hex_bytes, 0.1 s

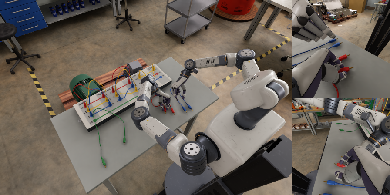R 244 945 686, 20 76 -61, -95 0 -32, 13, tips 15 27 124, 15 67 125, 7 44 74, -10 40 66, -21 39 59. L 152 1029 659, 7 80 -60, -99 0 -13, 1, tips 16 -34 124, 16 -58 125, 6 -43 74, -10 -40 65, -21 -39 59. Base. Camera 1043, 2 81 59, 100 -2 0

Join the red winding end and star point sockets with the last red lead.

800800800800800800DE080080080080080080080080080080080080080080080080B8007F1800800800FFF7F48428207F37BC81F80080080080080080080C80A7EE800800800
